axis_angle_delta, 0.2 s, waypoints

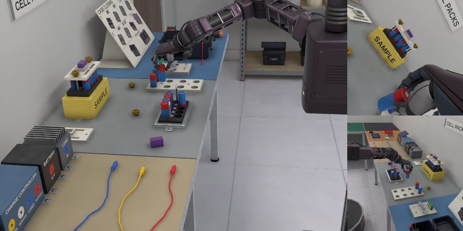R 611 -336 907, 23 -24 -94, 97 3 23, 19, tips 12 22 105, 21 54 106, 5 54 105, -8 34 50, -18 34 45. Base. Camera 242 1275 1562, 18 -87 -46, -98 -18 -5

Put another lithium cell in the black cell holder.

position: -1.5 5.5 0.7; rotation: 0.60 0.80 0.04 0.6; gripper: 0.4; thumb: 0.2 1.9 -0.6; index: -0.2 -1.2 -0.4; middle: 0.0 -0.8 -0.3; ring: 0.0 0.1 -0.2; little: 0.0 0.1 -0.2
base: 0.0 0.0 0.0
